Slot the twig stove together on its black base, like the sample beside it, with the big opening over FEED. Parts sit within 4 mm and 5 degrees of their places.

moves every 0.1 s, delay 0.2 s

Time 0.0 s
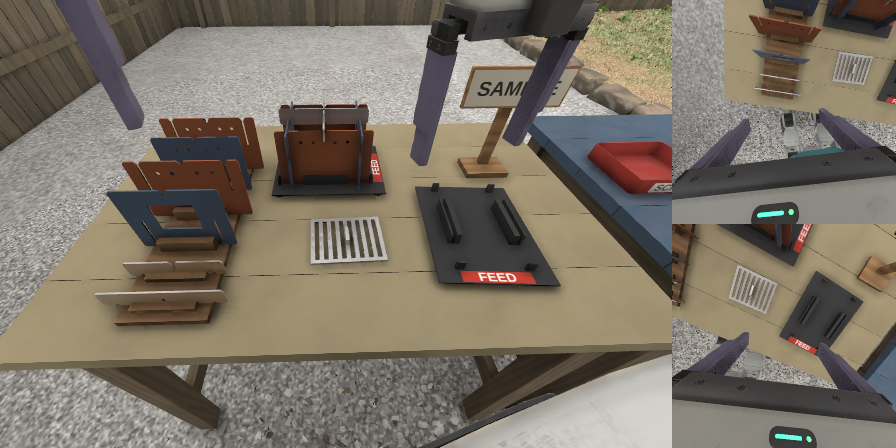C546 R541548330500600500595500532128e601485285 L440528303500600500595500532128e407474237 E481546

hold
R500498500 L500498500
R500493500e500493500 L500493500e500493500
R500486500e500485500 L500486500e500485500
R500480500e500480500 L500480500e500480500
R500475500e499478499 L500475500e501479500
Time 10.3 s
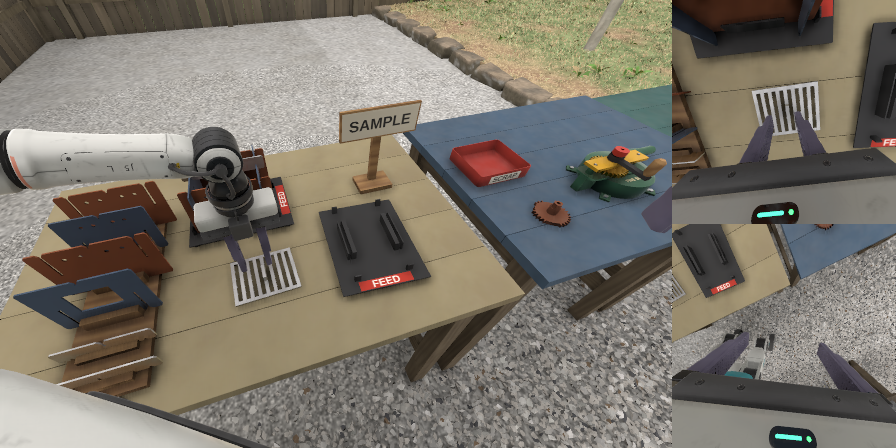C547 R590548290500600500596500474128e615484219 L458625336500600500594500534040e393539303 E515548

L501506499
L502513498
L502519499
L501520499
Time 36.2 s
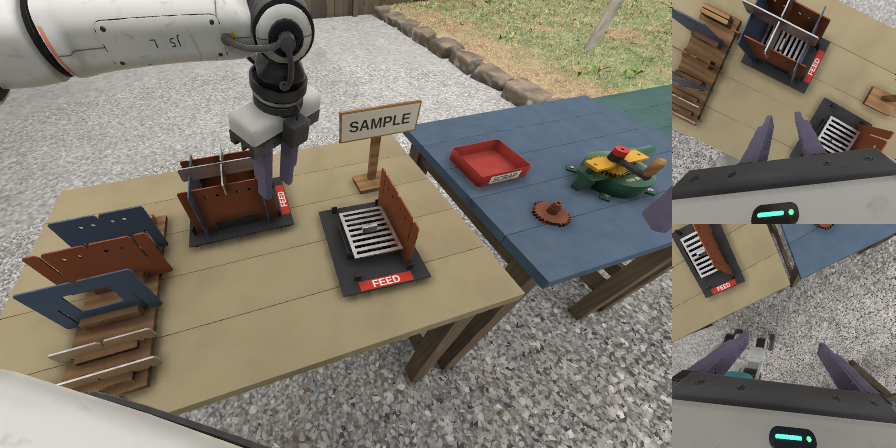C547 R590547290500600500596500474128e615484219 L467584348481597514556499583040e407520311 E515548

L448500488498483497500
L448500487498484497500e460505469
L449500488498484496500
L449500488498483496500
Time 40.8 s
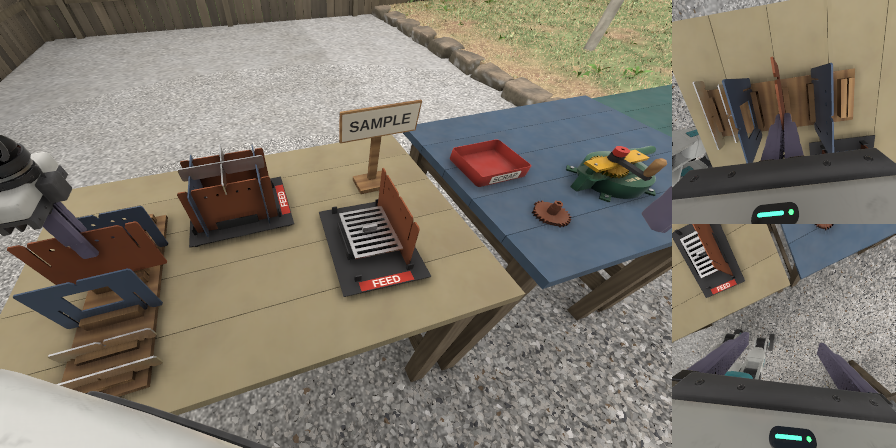C547 R590547290500600500596500474128e615484219 L386602331500600500469500595003e364536259 E515548

L536460508500488500500
L544469510500485500500
L549477511500483500500
L551485511500482500500
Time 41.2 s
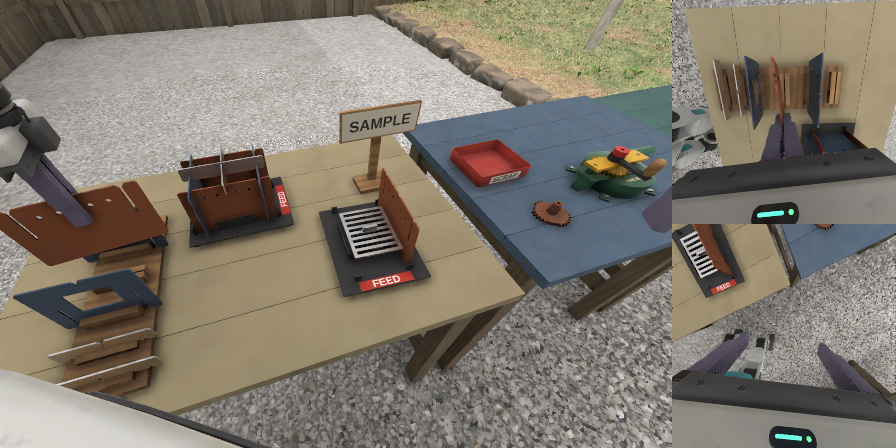C547 R590547290500600500596500474128e615484219 L399583333500600500454500589003e368532270 E515548

L552490511500481499500e518485532
L553493512501481499500e520483531
L552495512501481500500
L552498511500481500500
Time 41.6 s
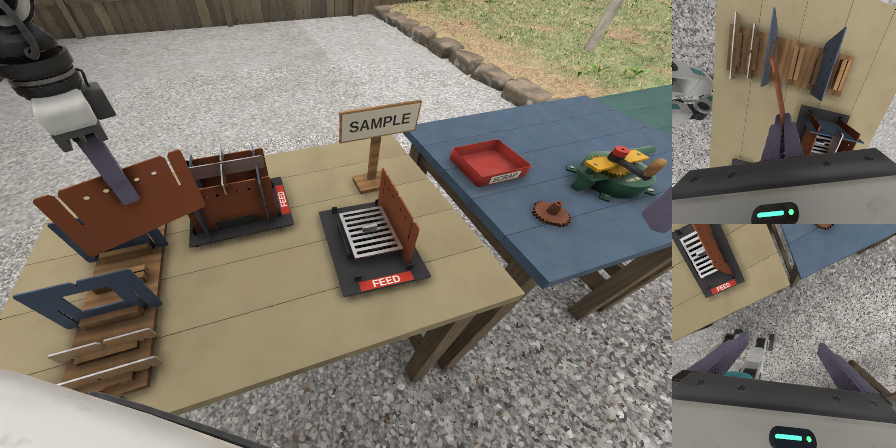C547 R590547290500600500596500474128e615484219 L421578338500600500432500573003e376526284 E515548

L552499511500481499500
L552498511501481499500
L552497511501481500500
L552498511500481500500
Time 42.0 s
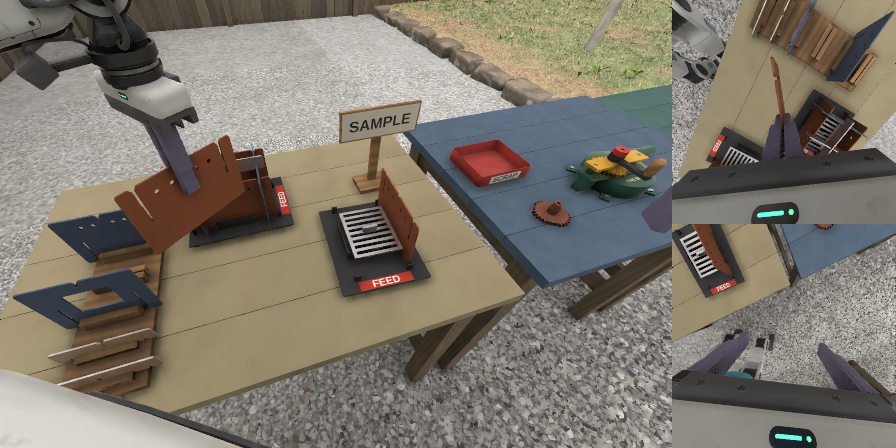C547 R590548290500600500596500474128e615484219 L444578343500600499414500550003e389521298 E515548

L552499512500481499500e539491524
L552499512501481499500e541490521
L552499511501481500500e544492519
L552503511501482500500e546496517
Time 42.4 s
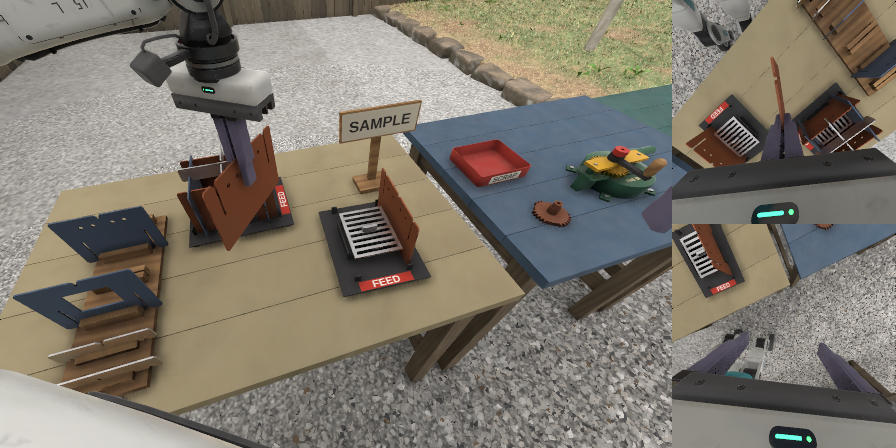C547 R590548290500600500596500474128e614484219 L467578348500600499403500523003e407517310 E515548

L551508511501482500500e547501515
L549516511500482500500e547505512
L546523510501484499500e543508509
L536533508501487499500
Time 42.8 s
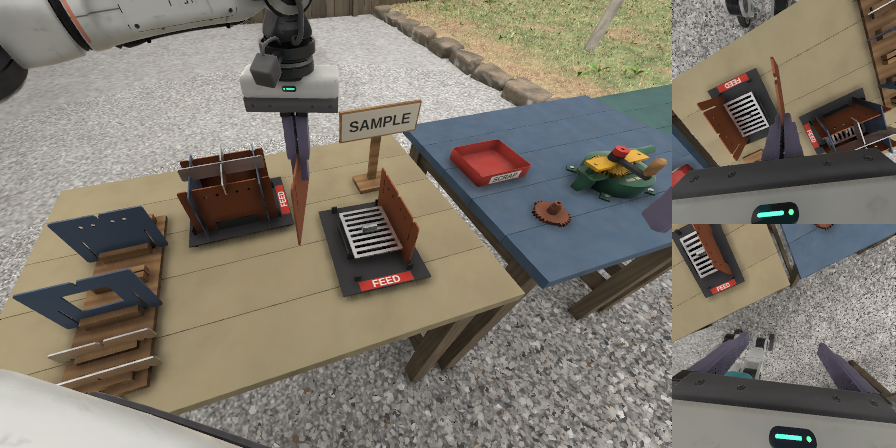C547 R590547290500600500596500474128e614484219 L490581353499600499400499495003e428518317 E515548

L526538506501490500500
L514538504500494500500
L506532502
L500522501
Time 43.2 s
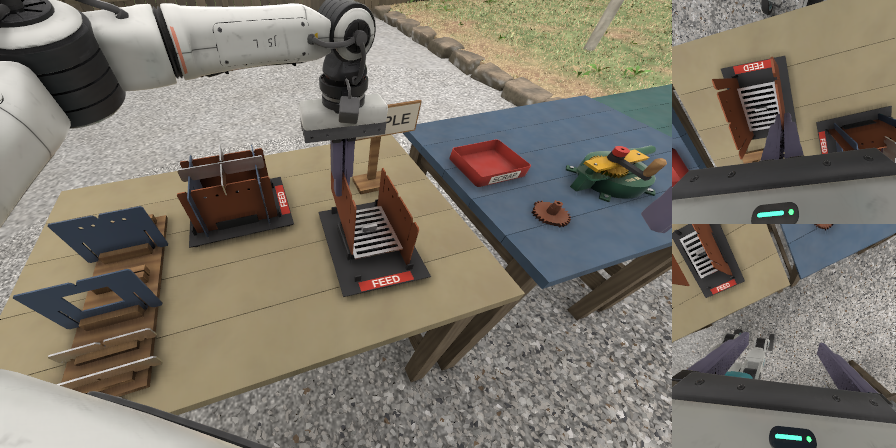C547 R590548290500600500596500474128e614484219 L505596356500600500403500477003e441525319 E515548

L499511500
L499504500
hold
hold
